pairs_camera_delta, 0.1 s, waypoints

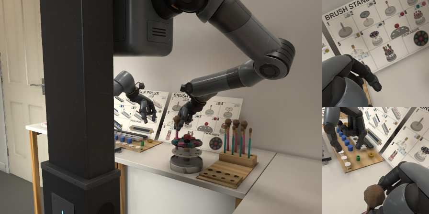R 76 86 1166, -41 91 2, -11 -7 99, 3, tips 17 33 124, 25 60 125, 6 45 63, -14 43 56. L -56 59 1275, 19 98 1, -54 11 -84, 20, tips 17 -21 123, 26 -71 124, 6 -44 75, -13 -40 67. Base. Camera 1250, 1 -99 -17

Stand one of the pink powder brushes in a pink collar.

R: position x=+4 y=-1 z=+2 grip=+3 thumb thumb_x=+0 thumb_y=-3 thumb_z=+0 index index_x=+0 index_y=+3 index_z=+0 middle middle_x=+0 middle_y=+0 middle_z=+0 ring ring_x=+0 ring_y=+0 ring_z=+0 | L: position x=+0 y=+0 z=+0 rotation rx=+0.5 ry=+0.1 rz=-0.3 grip=-1 thumb thumb_x=+0 thumb_y=+1 thumb_z=+0 index index_x=+0 index_y=+1 index_z=+0 middle middle_x=+0 middle_y=+0 middle_z=-1 ring ring_x=+0 ring_y=+0 ring_z=+0 | base forward=+0 left=+0 turn_left=+0.0
